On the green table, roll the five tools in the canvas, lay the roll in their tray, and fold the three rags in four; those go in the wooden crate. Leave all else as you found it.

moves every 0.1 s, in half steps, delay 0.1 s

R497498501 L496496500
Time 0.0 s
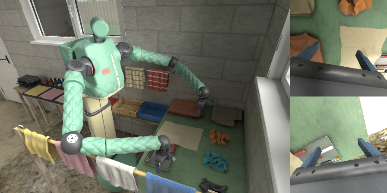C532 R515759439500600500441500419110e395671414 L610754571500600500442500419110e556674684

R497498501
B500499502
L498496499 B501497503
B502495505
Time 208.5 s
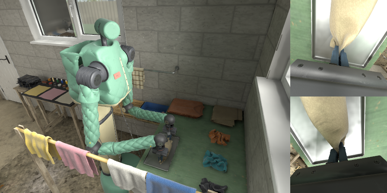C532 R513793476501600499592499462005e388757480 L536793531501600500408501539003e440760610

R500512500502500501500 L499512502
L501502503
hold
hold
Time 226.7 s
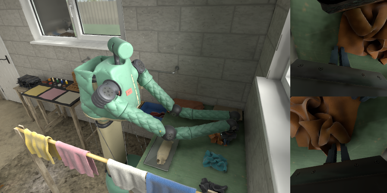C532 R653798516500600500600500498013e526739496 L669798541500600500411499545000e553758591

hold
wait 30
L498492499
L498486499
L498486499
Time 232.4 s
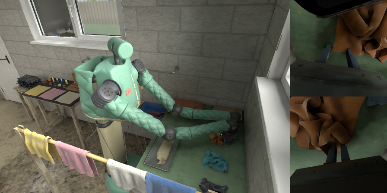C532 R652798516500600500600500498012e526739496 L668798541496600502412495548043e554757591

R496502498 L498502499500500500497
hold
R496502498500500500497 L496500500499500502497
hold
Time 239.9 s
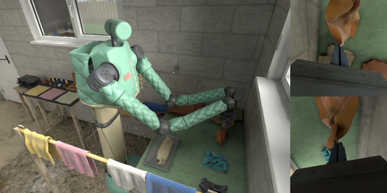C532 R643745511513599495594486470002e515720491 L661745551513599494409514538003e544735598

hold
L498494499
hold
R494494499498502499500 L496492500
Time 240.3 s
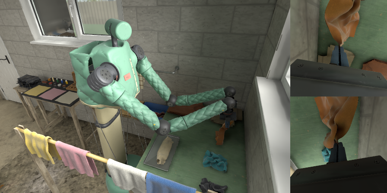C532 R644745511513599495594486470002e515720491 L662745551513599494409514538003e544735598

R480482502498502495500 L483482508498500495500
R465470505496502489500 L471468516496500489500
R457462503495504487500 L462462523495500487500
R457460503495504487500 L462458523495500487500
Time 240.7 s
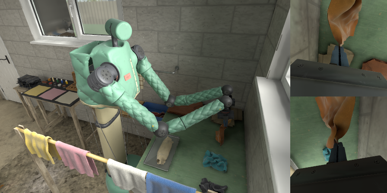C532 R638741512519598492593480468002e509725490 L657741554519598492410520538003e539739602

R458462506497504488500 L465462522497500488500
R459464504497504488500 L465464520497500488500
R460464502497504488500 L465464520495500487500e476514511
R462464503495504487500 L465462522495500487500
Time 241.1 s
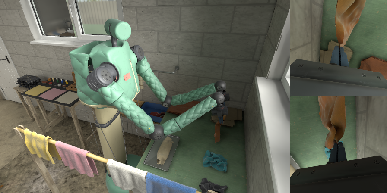C532 R631734513526596489590472467002e504730489 L651734558527596489412529537003e535742606

R461462505495504487500 L465460520495500487500
R458462506495504487500 L463462521495500487500
R457460503497504488500 L463462521495500487500
R459466504497504488500 L465464520496500489500
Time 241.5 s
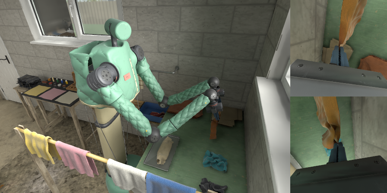C532 R623727514535592485586462466002e498734487 L644727563536592485415538536003e528746610

R475478502 L479476513
L492490503499500497500
hold
hold
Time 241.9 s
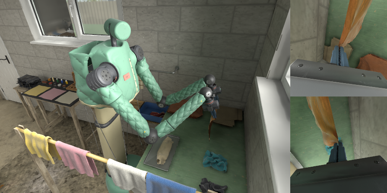C532 R619723515539591483584458465002e495736486 L641723565539591484416542535003e524747612

R496496498
hold
L493494501
R494496498
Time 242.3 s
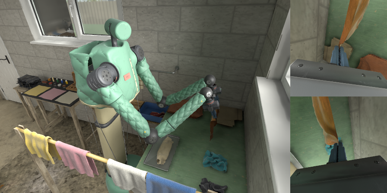C532 R619723515539591483584458465002e495736486 L641723565539591484416542535003e524747612

L496496500
hold
hold
R496496498
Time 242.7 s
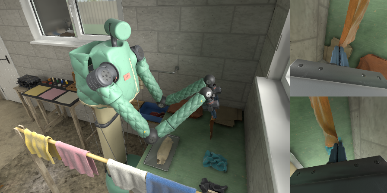C532 R619723515539591483584458465002e495736486 L640723565539591484416542535003e524747613

hold
hold
hold
hold
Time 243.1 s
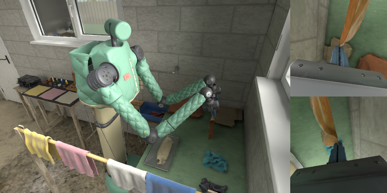C532 R619723515539591483584458465002e495736486 L640723565539591484416542535003e524748613

hold
hold
hold
hold
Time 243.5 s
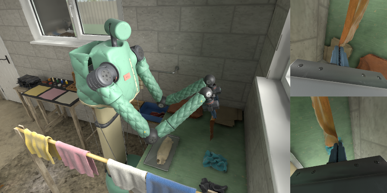C532 R619723515539591483584458465002e495736486 L640723565539591484416542535003e524748613

hold
hold
hold
hold
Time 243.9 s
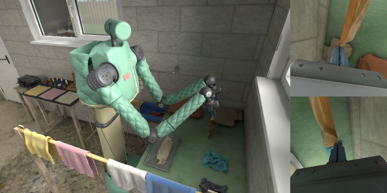C532 R619723515539591483584458465002e495736486 L640723565539591484416542535003e524747613

hold
hold
hold
hold
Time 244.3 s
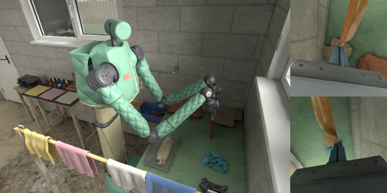C532 R619723515539591483584458465002e495736486 L640723565539591484416542535003e524747613

hold
hold
hold
hold
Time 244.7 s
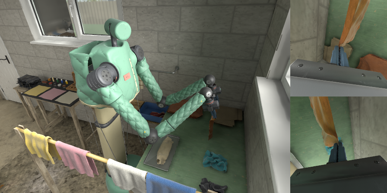C532 R619723515539591483584458465002e495736486 L640723565539591484416542535003e524747613

hold
hold
hold
hold
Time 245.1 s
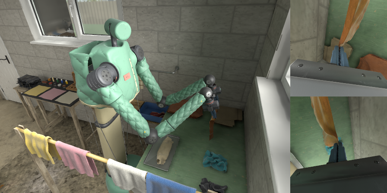C532 R619723515539591483584458465002e495736486 L640723565539591484416542535003e524747613

hold
hold
hold
hold
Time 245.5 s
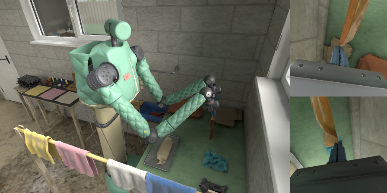C532 R619723515539591483584458465002e495736486 L640723565539591484416542535003e524747613

hold
hold
hold
hold
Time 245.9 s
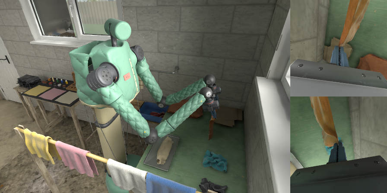C532 R619723515539591483584458465002e495736486 L640723565539591484416542535003e524747613

hold
hold
hold
hold
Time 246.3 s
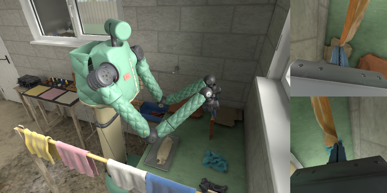C532 R619723515539591483584458465002e495736486 L640723565539591484416542535003e524747613

hold
hold
hold
hold
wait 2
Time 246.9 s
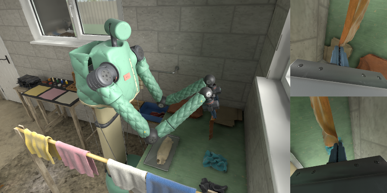C532 R619723515539591483584458465002e495736486 L640723565539591484416542535003e524747613

R479496508 L480496511e494504499
R461496520 L462496523e479510508
R451496527499500497500 L452496530e471512516
R452496525 L452496530e472510520
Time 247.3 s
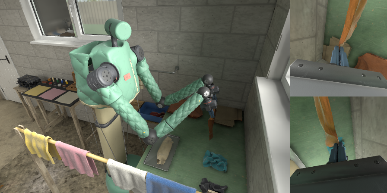C532 R614723517539591484584458465002e493738487 L636723568539590484417543535003e521749613

R453498523 L455496529501500498500e474510519
R456498522 L456498527e475510518
R456498520 L458498526
R457498519498502499500 L459498524500500500500
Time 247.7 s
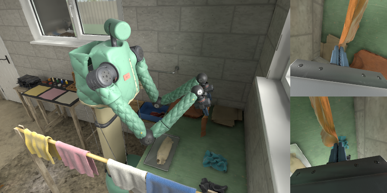C532 R604723524540590483583457465002e486742489 L626723574540590484417543535003e512752619

R457498519 L457498523
R457498519 L457498523
R455498518 L458496521e471508512
R454498515 L456496520501500498500e470508509
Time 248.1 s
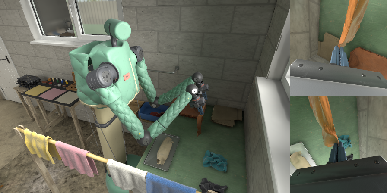C532 R597723527540590483583456465002e482744490 L618723579540590483417544535003e507754622

R454498515 L455498518
R453502517500500500500e476514511 L455502520
R453502517e474512510 L455502520
R451506518e472514510 L452506521
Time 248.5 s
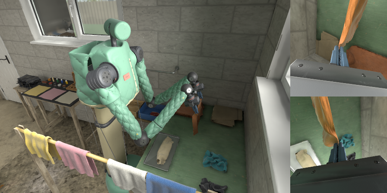C532 R588724531540590483583456465002e477747491 L610723583541590483417544535003e499756625

R452508516 L453508519
R452510514 L453510517
R458512512 L458512517
R463514510 L462514516e461504509
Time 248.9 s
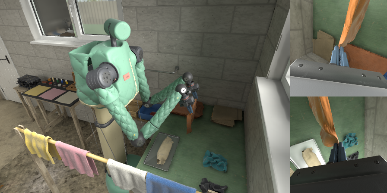C532 R577726536540590483583456465002e468751493 L599726587541590483418544535003e487758630

R470516509 L470516513
R475518507 L477518508
R483522504 L485522504
R488528502499500502500 L489528504501500503500
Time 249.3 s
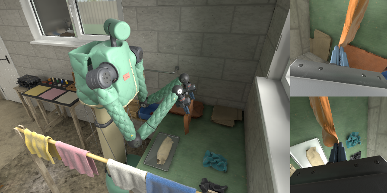C532 R573730538540590483583456465002e464753493 L595729589541590483417544535003e481759631

R492534499 L492534503
R494536498501500503500 L495536502501500503500e482500501
R500534496 L501534498e486500496
R506534492 L509532495e495500496
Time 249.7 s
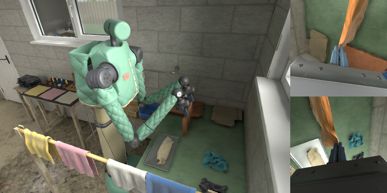C532 R572737538539591483584458465002e460754492 L594737589539591483417542536003e475759633

R516532489499502502500 L517530492502498501500e508500497
R523532488 L522530490e516502494
R528528486501500503500 L526530490502500501500e519500491
R526528485 L526528490
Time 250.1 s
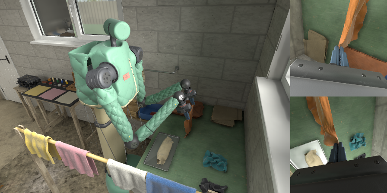C532 R576745536538591483584459465002e459754491 L598744587538591484416541536003e475759632

R516516489 L517516492
L505504498
R497496497
hold
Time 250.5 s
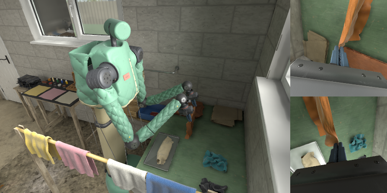C532 R579747535537591484584459465002e459754491 L600747586538591484416541536003e476759631

L500500500
R508508492 L511510496501500503500
R521522487501502503500 L521522492503500503500
R529530484502502505500 L530530487503498503500
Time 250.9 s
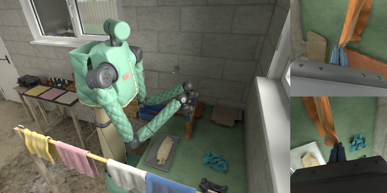C532 R580749534537592484584460464002e460754491 L602749586536592484416540536003e478759631

R531530483502500505500 L532530486503498503500
R534530482500500504500 L534530486502500505500e537498481
R534530482500500504500 L534530486
R532530481501500503500 L535530485503500503500
